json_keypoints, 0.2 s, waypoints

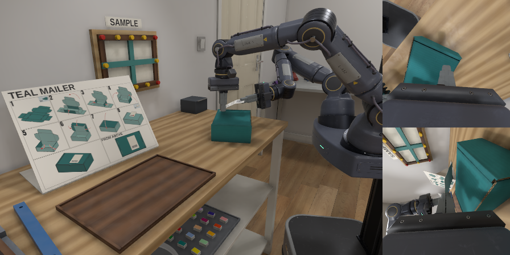R 494 -39 136, 88 44 -15, -17 2 -98, 0. L 577 94 133, 0 0 -100, 95 30 0, 0. Base. Camera 530 1067 380, 17 -93 -32, -99 -17 -2
{"right": {"points": [387.8, -92.0, 153.3, 495.7, -38.9, 145.7, 492.2, -38.6, 125.8]}, "left": {"points": [577.2, 94.5, 253.2, 586.6, 97.3, 133.2, 567.6, 91.2, 133.2]}, "base": [0.0, 0.0, 0.000]}

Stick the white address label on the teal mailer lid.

{"right": {"points": [387.4, -69.3, 147.8, 494.8, -15.3, 139.9, 491.3, -15.2, 119.8]}, "left": {"points": [577.5, 95.6, 252.9, 586.9, 98.4, 132.9, 567.7, 92.3, 132.9]}, "base": [0.0, -0.1, 0.000]}
